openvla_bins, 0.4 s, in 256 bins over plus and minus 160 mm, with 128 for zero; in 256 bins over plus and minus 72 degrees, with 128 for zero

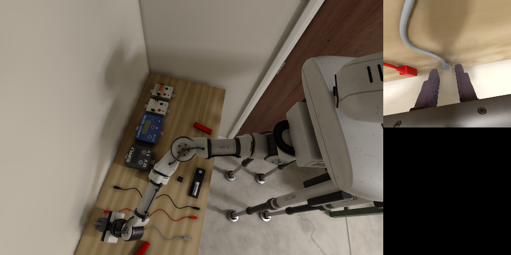R -399 423 889, -80 16 57, -15 88 -45, 26. Base. Camera 1036, 8 -45 -89

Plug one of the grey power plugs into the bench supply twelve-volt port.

124 129 131 128 128 128 60 128 128 128
